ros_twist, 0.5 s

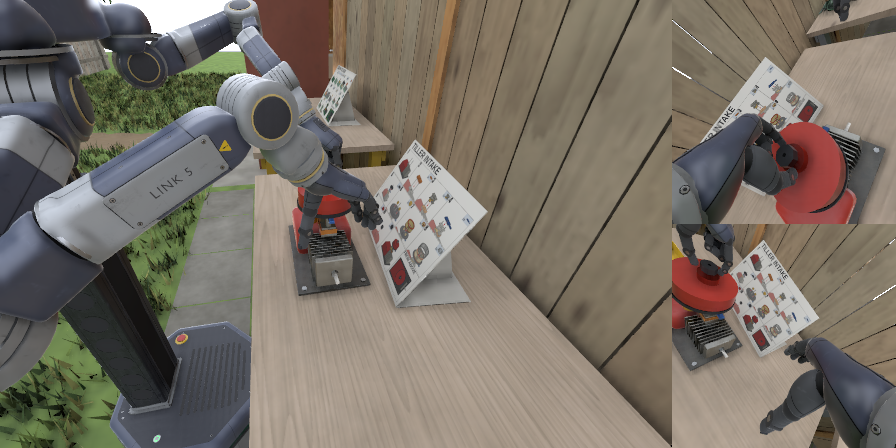R 463 -290 321, 0 1 -100, 91 42 0, 96, tips 15 -12 123, 21 106 124, 4 107 126, -13 107 122, -28 105 102. L 501 12 280, 0 1 -100, -86 52 1, 22, tips 14 -22 124, 14 -74 126, 7 -45 63, -10 -43 56, -22 -42 51. Base. Camera 380 -688 606, 18 81 -56, 98 -20 1

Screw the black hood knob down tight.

right_twist: {linear: {x: 0.000, y: 0.000, z: -0.001}, angular: {x: 0.00, y: 0.00, z: 0.00}}
right_gripper: {position: 0.096}
right_thumb: {thumb_x: 0.000, thumb_y: 0.000, thumb_z: 0.000}
right_index: {index_x: 0.000, index_y: 0.000, index_z: 0.000}
right_middle: {middle_x: 0.000, middle_y: 0.000, middle_z: 0.000}
right_ring: {ring_x: 0.000, ring_y: 0.000, ring_z: 0.000}
right_little: {little_x: 0.000, little_y: 0.000, little_z: 0.000}
left_twist: {linear: {x: 0.002, y: 0.000, z: 0.000}, angular: {x: -0.01, y: 0.00, z: 1.94}}
left_gripper: {position: 0.026}
left_thumb: {thumb_x: 0.001, thumb_y: 0.002, thumb_z: 0.001}
left_index: {index_x: 0.000, index_y: -0.002, index_z: 0.000}
left_middle: {middle_x: 0.000, middle_y: 0.001, middle_z: 0.014}
left_ring: {ring_x: 0.000, ring_y: 0.004, ring_z: 0.011}
left_little: {little_x: 0.000, little_y: 0.004, little_z: 0.010}
cmd_vel: {linear: {x: 0.000, y: 0.000}, angular: {z: 0.000}}
